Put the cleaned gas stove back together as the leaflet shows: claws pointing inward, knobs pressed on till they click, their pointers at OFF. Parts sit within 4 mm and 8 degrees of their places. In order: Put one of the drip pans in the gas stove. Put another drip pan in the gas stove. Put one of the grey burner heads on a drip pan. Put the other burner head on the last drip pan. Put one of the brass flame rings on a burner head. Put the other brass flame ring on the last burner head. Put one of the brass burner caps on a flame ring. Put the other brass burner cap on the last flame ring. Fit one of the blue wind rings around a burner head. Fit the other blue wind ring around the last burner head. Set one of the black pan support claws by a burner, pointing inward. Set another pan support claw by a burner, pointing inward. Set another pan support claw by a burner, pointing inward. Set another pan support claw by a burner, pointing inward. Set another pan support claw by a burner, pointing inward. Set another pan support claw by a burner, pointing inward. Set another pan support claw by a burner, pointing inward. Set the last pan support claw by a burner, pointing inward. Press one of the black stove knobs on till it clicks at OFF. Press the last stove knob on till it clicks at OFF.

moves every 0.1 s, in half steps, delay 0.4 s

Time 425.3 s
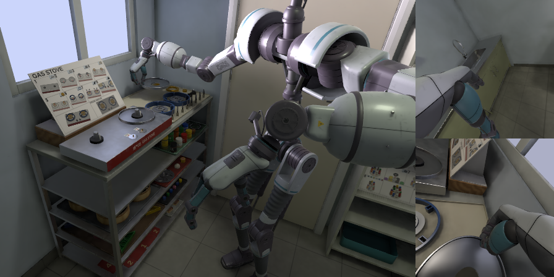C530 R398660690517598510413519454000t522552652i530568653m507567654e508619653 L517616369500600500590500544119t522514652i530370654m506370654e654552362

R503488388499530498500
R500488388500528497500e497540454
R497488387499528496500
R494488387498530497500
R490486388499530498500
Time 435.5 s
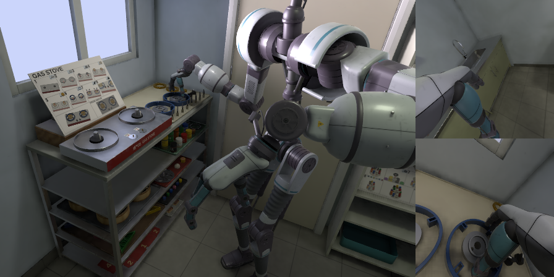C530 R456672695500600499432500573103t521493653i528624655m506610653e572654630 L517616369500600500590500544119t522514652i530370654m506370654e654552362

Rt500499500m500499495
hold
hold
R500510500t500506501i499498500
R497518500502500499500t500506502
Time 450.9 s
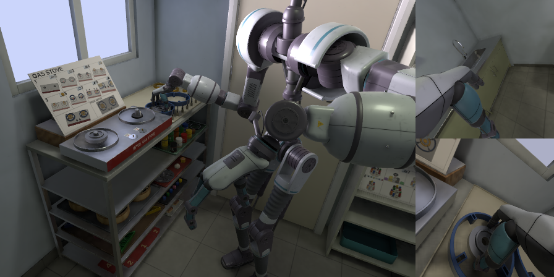C530 R435683649500600500418500557058t522504654i520611654m509554581e568658625 L517616369500600500590500544119t522514652i530370654m506370654e654552362

R491462479500530500500
R490468475500536500500
R490470472500538500500e447514468
R489472470500538497500
R488474472500538497500
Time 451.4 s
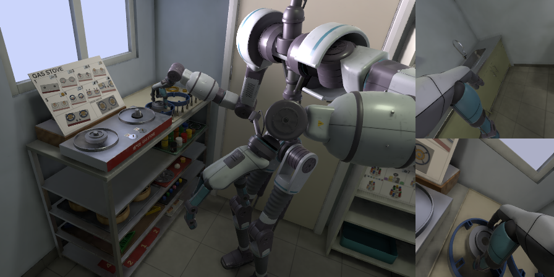C530 R435674648500600500423500564059t522504654i520611654m509556578e563659623 L517616369500600500590500544119t522514652i530370654m506370654e654552362

R488476469500538500500
R489478468500538500500
R489478468502540499500
R487480467500540497500
R487482467500538497500e431508432
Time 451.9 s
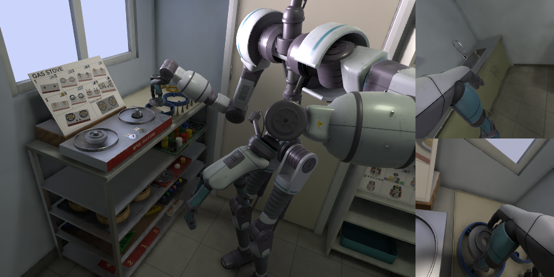C530 R432667641500600500449500586059t522504654i520612654m509556578e549663614 L517616369500600500590500544119t522514652i530370654m506370654e654552362

R487482467500538500500t502555490e427510399
R487482464500538500500e423508372
R487482464502538499500e419498357
R488484463500538497500e421488356
R487484462500538497500e425476368
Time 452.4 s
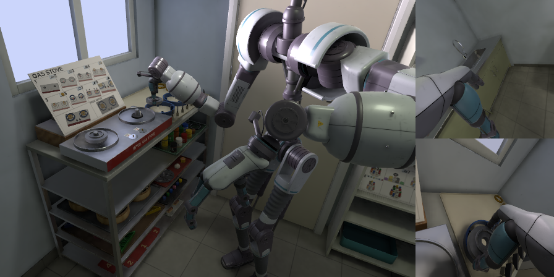C530 R429662633500600500482500598059t522504654i520612654m509556578e533665601 L517616369500600500590500544119t522514652i530370654m506370654e654552362

R486484463502538499500e431468381
R487484464503538498500e435462393
R487486464502538496500e439456401
R486484463502538499500e439450408
R486484463502538499500e442446411
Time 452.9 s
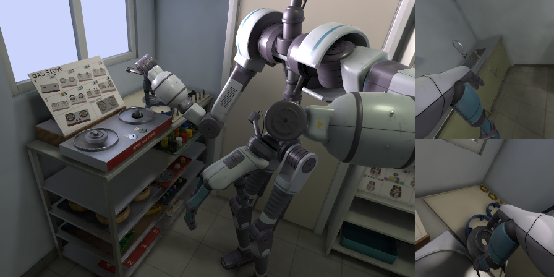C530 R426657623499600499516501599059t520504654i521612654m509556578e513664566 L516616369500600500590500544119t522514652i530370654m506370654e654552362

R487486464502538499500e444442417
R487486464502538499500e446436423
R486486463502538499500e447432427
R486488463500538497500e448428432
R486488463499538498500e450424437
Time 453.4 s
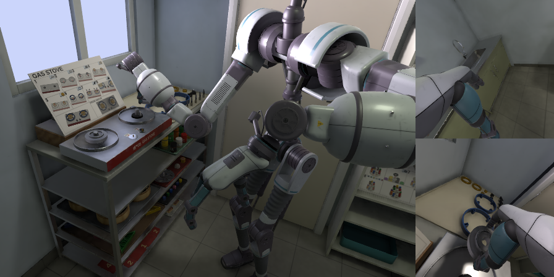C530 R422653614500600500549500587059t520504654i521612654m509556578e497652540 L517616369500600500590500544119t522514652i530370654m506370654e654552362

R486488463500538500500e454420442
R487490464500538500500e456420448
R487494464502536499500e458420454
R487496464502536499500e460420460
R486502463499532498500e468430469
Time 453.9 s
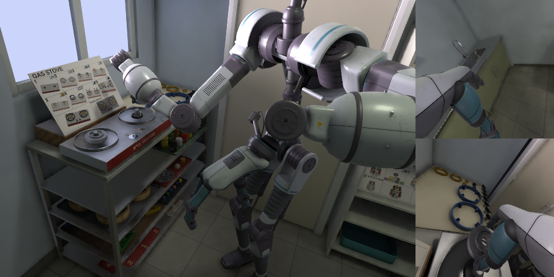C530 R419650605500600500577500564059t520504654i521612654m509556578e483634522 L517616369500600500590500544119t522514652i530370654m506370654e654552362

R489508468499526498500e475446479
R493514478500518500500e487472490
R496516488500510500500e496490498
R499514496500504500500
R499506498
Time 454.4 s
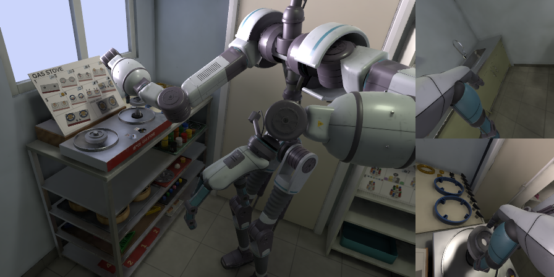C530 R415650595500600500593500536059t520504654i521612654m509556578e473614510 L517616369500600500590500544119t522514652i530370654m506370654e654552362

R499502498
hold
hold
hold
hold
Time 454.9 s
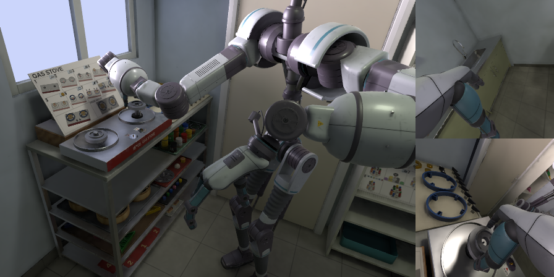C530 R414653592500600500596499527059t520504654i521612654m509556578e472610509 L517616369500600500590500544119t522514652i530370654m506370654e654552362

R500508503
R498518504
R497528502499502498500
R498530501e504518512
R500532500e510526513
R500532500
R500524500
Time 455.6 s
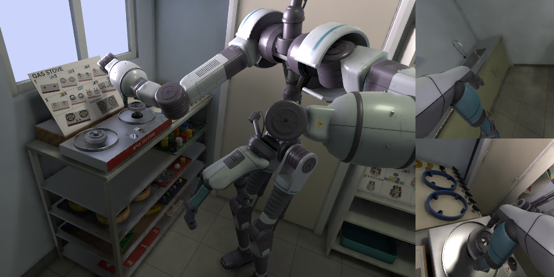C530 R413656593501600500596499527059t520504654i521612654m509556578e472611510 L517616369500600500590500544119t522514652i530370654m506370654e654552362

R500518500e508516507
R500510500
hold
hold
hold
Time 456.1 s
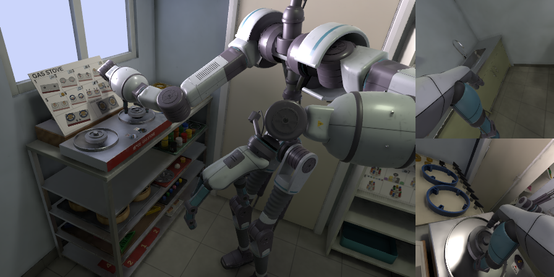C530 R413664593501600500596499526059t520504654i521612654m509556578e473616512 L517616369500600500590500544119t522514652i530370654m506370654e654552362

Rt502528499i503470499
R500500500t500499500i500499500
Ri500501500
Ri500501500
Rt500501500i500501500
hold
Rt500496500i500504500m500500501
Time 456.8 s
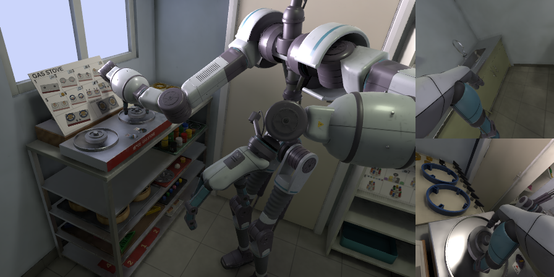C530 R413665593501600500596499526062t520502653i521613654m509556578e474617513 L517616369500600500590500544119t522514652i530370654m506370654e654552362

Rt501492500i500508500m500499507
Ri501506500m500498509
Rt502497500i501502500m500498509
R500492500t501501500m500500507
R500484500m500501505e497490493
R502474509500498500500e493488495
R506470523500494500500m500500502
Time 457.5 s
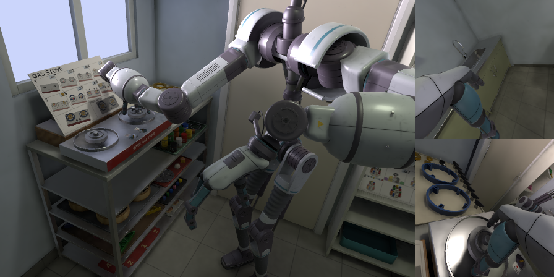C530 R413665593501600500596499526073t520494653i521622654m509554584e474617513 L517616369500600500590500544119t522514652i530370654m506370654e654552362

R511474555500486500500m500500501e501522527
R515484583500476500500e511556555
R520498605500468500500e522582579
R520506612501464502500e531590593
R521508613501464502500e526566577
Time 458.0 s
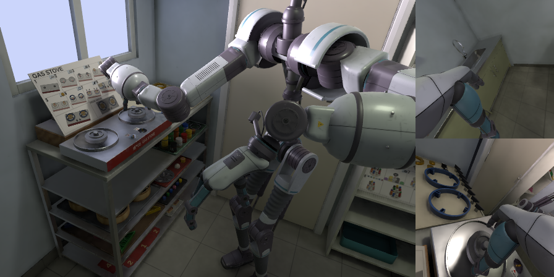C530 R414659596501600499595499530072t521495653i521621654m509554592e472616513 L517616369500600500590500544119t522514652i530370654m506370654e654552362

R522508611500464500500e504522537
R522508611501464502500e497506525
R523510609501464502500
R523512612501464502500
R521512613501464502500
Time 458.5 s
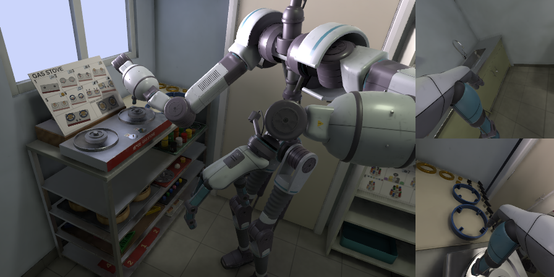C530 R419659624501600500582499557072t521495653i521621654m509554593e477633532 L517616370500600500590500544119t522514652i530370654m506370654e654552362

R523510615501464502500e523542574
R523510612501462502500e529544582
R523512612501462502500
R520510612502464503500
R523510612502464503500
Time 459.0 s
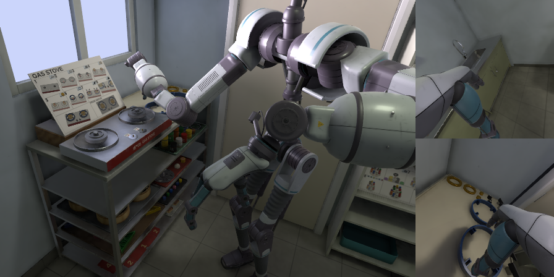C530 R425662654501600499559500580072t521495653i521621654m509554593e478638545 L517616369500600500590500544119t522514652i530370654m506370654e654552362

R523510612501464502500
R523512612500464503500
R521512613500464503500
R523512615501464504500
R523512612501464504500
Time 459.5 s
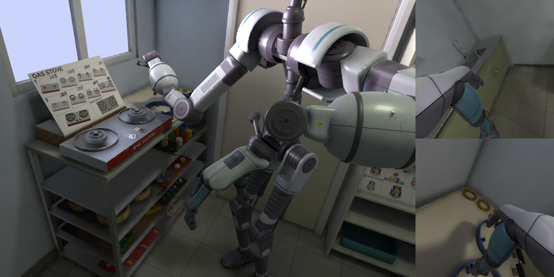C530 R430664683502600500529499596072t521495653i521621654m509554593e484647566 L517616369500600500590500544119t522514652i530370654m506370654e654552362

R523512612501464502500
R523512612501464502500
R523514612500464503500
R522516611501464504500
R519522597501468504500
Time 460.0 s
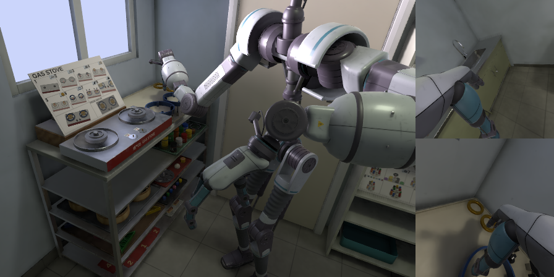C530 R436667713502600500496500600072t521495653i521621654m509554593e490649590 L517616369500600500590500544119t522514652i530370654m506370654e654552362

R517530582500476503500
R511532552500486503500
R504528525501494504500
R502522506
R501512502501500502500
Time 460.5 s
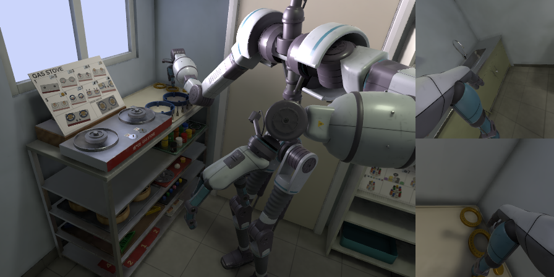C530 R441671741502600500465500594072t521495653i521621654m509554593e499645616 L517616369500600500590500544119t522514652i530370654m506370654e654552362

R500506500
R500504500500500500500
hold
hold
hold
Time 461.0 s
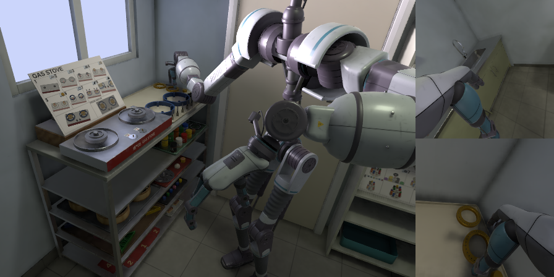C530 R442676746500600501460499592072t521495653i521621654m509554593e502643622 L517616369500600500590500544119t522514652i530370654m506370654e654552362

R500506500
R498514501
R498522501500498500500
R499524498
R499524498
R500522500t500501500i500497500
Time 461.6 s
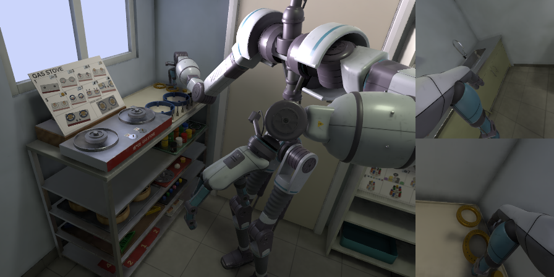C530 R442677746500600501460499592072t521495653i521621654m509554593e503643622 L517616369500600500590500544119t522514652i530370654m506370654e654552362

R501518502t500505500i500494500
R500514500i500494500
Rt500504500i500494500
R500506500t500505500i500494500
Rt500506500i500499500
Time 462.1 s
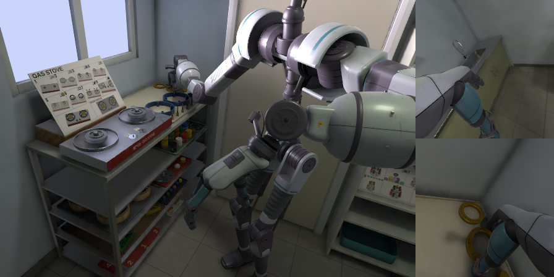C530 R442683746500600501460500592071t521496653i522620654m509554593e504644622 L517616369500600500590500544119t522514652i530370654m506370654e654552362

Rt500506501i500494501
Rt500515501i501485501m500500497
Rt501524501i502476500m500499496
Rt501527501i502474500m500500496
Rt501527500i502474499m500500496
Rt501527500m500500496
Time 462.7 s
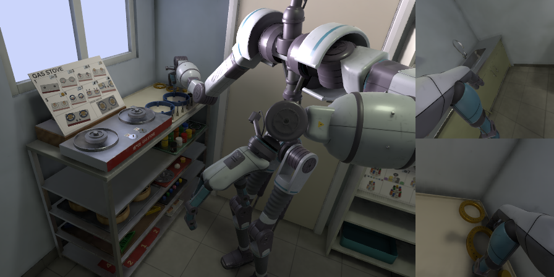C530 R442684746500600500460500592065t521499653i521614654m509554593e504644622 L517616369500600500590500544119t522514652i530370654m506370654e654552362

Rm500500496
R499504498m500500496
R499502498
R499496498m500500496
R498482494
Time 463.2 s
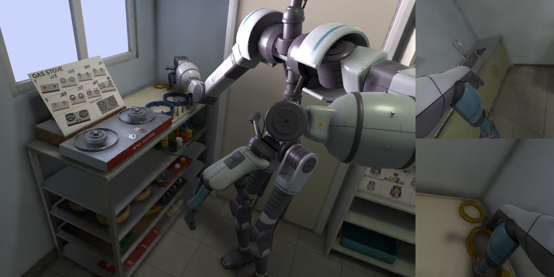C530 R442684746500600501460500592062t522500653i522611655m509554586e504644622 L517616369500600500590500544119t522514652i530370654m506370654e654552362

R496466485500498500500
R493452462500494500500m500501498
R490446436500490500500
R484454413500486500500
R481462400500484500500
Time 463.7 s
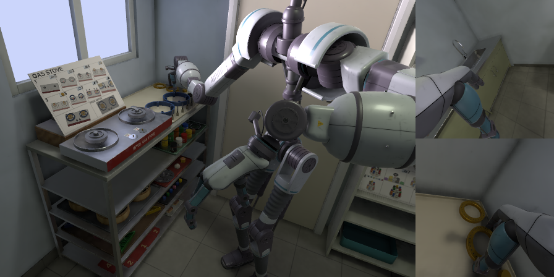C530 R442683746500600500460500591062t522500653i521611655m509554580e504645621 L517616370500600500590500544119t522514652i530370654m506370654e654552362

R479472394498482501500
R479476394497482500500
R479480394499482498500
R481482393499482498500
R482482391497482500500
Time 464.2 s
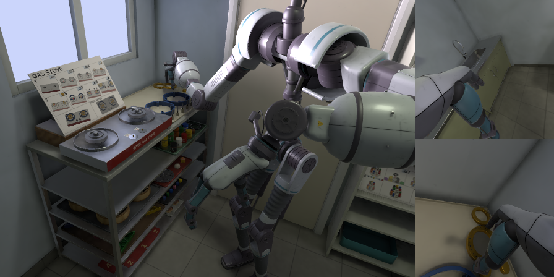C530 R439672728500600501451499587063t522500653i521611655m509555579e504650610 L517616369500600500590500544119t522514652i530370654m506370654e654552362

R479480391497484500500
R478480392497484500500
R479482391497482500500
R479482391497482500500e505510439
R479480391499482498500e504508438
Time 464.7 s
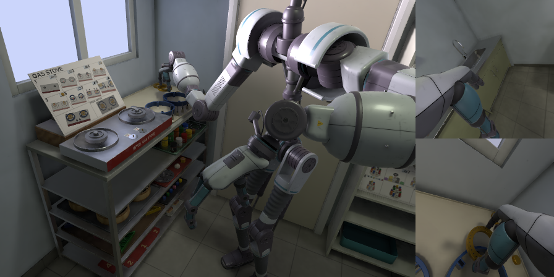C530 R434667700500600501438499578063t522500653i521611655m509555579e506658593 L517616369500600500590500544119t522514652i530370654m506370654e654552362

R479478391499482498500
R481480393499482498500
R479482394497482500500
R478482392498484501500
R479480391498484501500
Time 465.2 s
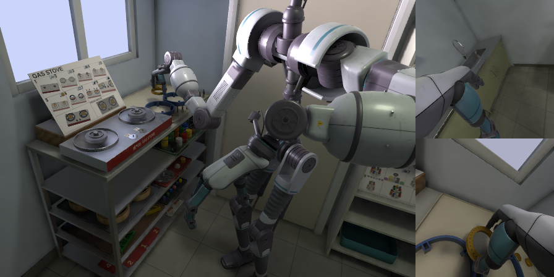C530 R428662672500600501426499568063t522500653i521611655m509555579e509661576 L517616369500600500590500544119t522514652i530370654m506370654e654552362

R479480391499482498500
R481480393499482498500
R479482394497482500500
R479480394497484500500
R479480394498484501500e519506482
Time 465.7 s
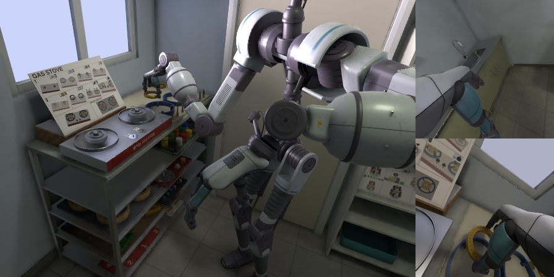C530 R423657643499600501417499556063t522500653i521611655m509555579e512663562 L517616369500600500590500544119t522514652i530370654m506370654e654552362

R481482393500482500500e527512496
R483490398499482498500e532516521
R482498410497486500500t499527500m500501500e537518542
R485510427497490500500e539518556
R492518455497494500500e532516546
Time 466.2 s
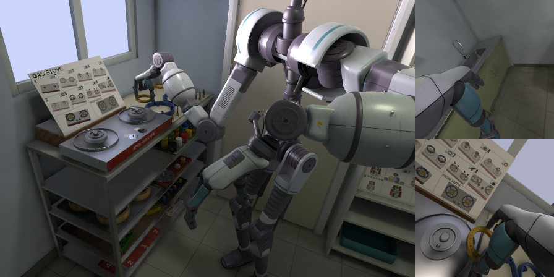C530 R417652615499600501409499542063t522500653i521611655m509555579e515663551 L516616369500600500590500544119t522514652i530370654m506370654e654552362

R497518480e523510532
R499516493e517508527
R498506497498498501500e512504528
Re509504531
Re507502528
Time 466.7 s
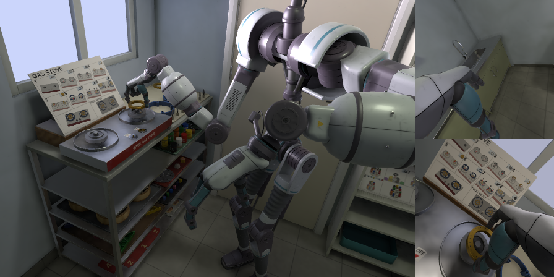C530 R414653593500600501405500532063t521500653i522611655m509556578e524667560 L517616369500600500590500544119t522514652i530370654m506370654e654552362

Rt502527500
R500498500
hold
hold
hold
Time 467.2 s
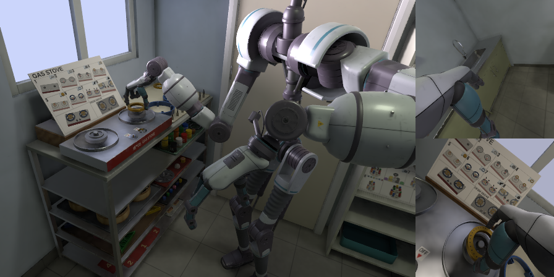C530 R414656592500600500405500531063t520500653i522611655m509556578e527669568 L517616369500600500590500544119t522514652i530370654m506370654e654552362

hold
R498508501e505502516
R497518502502502499500e512504528
R498522501e515504532
R500518500e515502529
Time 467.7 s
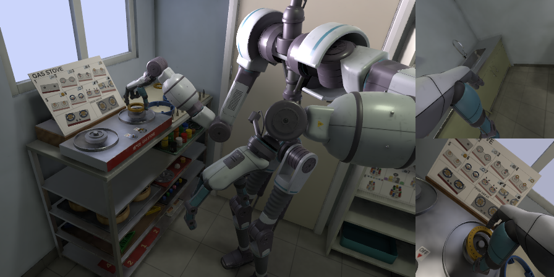C530 R413656592500600500405500531063t521500653i522611655m509556578e527669568 L517616369500600500590500544119t522514652i530370654m506370654e654552362

R500514500e517502530
R500510500e512500528
Re507500518
hold
R502502499
